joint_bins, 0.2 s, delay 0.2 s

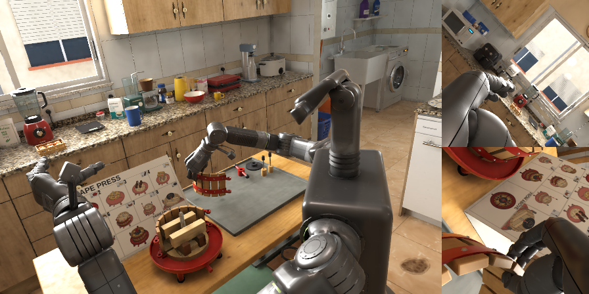R joints 67 53 -50 94 67 -75 -46, 574 -315 996, 39 -41 -83, 41 88 -25, 6, tips 17 36 124, 23 59 125, 6 55 124, -10 41 58, -21 40 52. L joints 59 41 -1 102 73 -59 77, 543 261 1353, 36 -93 2, -92 -36 -16, 96, tips 15 12 123, 21 -106 124, 4 -106 125, -13 -107 122, -28 -104 102. Torso joints 292. Base. Camera 13 671 1622, 37 -83 -41, -93 -36 -10

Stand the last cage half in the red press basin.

133 127 132 144 144 120 118 0 128 128 128 128 128 128 128 128 128 128 128 128 128 128 128 128 128 128 128 128 128 128 255 128 128 128 128 128 128 128 128 128 128 128 128 128 128 128 128 128 128 128
